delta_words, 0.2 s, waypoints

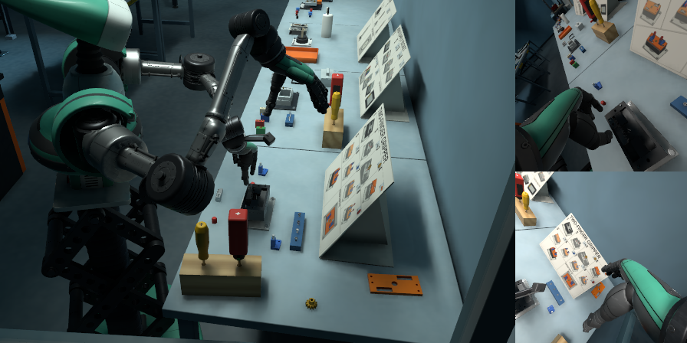R 80 463 949, 0 100 0, 96 0 28, 96, tips 15 -12 123, 21 106 124, 4 106 125, -13 107 122, -28 104 102. L -22 776 1144, 3 100 -7, -28 -6 -96, 26, tips 15 -18 124, 15 -76 125, 7 -43 74, -10 -40 66, -21 -39 59. Base. Camera 883, 0 55 83, 100 0 0

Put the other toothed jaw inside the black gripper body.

R right 0 L left 5 up 3 away 2 cw 9 open 1t500500500i500500500m499500500r500500499l500500500 B500500500
